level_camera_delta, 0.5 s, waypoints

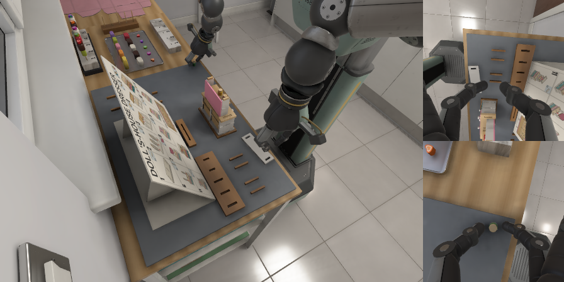R -46 637 889, -29 91 29, 71 0 71, 26, tips 0 -23 145, 23 103 129, 0 21 147, -23 103 129. L 171 461 329, 0 100 0, -89 0 -46, 18, tips 0 19 145, 23 -103 129, 0 -17 147, -23 -103 129. Base. Camera 1471, 4 81 58, 100 -5 0

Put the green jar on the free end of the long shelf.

R500500500500500500487t500508500i500499500m500494500r500500500 L500500500500500500501t500500500i500501501m500501500r500500500 B500500500
